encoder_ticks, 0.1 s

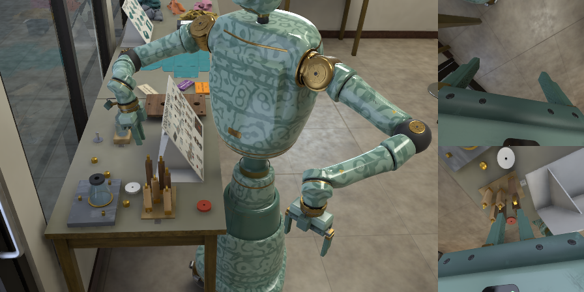R joints 56 49 -58 111 121 -119 -28, 396 -215 252, -11 17 -98, -84 -54 0, 23. L joints 21 79 -41 115 98 -89 59, 330 421 174, 0 0 -100, 0 100 0, 110. Torso joints 450. Base. Camera 1098 742 1051, -62 -53 -58, -66 75 3
2690,2609,1393,3309,3427,693,1731,23,2290,2952,1587,3352,3158,1032,2716,110,450,0,0,2048

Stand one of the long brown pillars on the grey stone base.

2658,2597,1389,3324,3402,691,1669,23,2290,2952,1587,3352,3158,1032,2716,110,450,0,0,2048
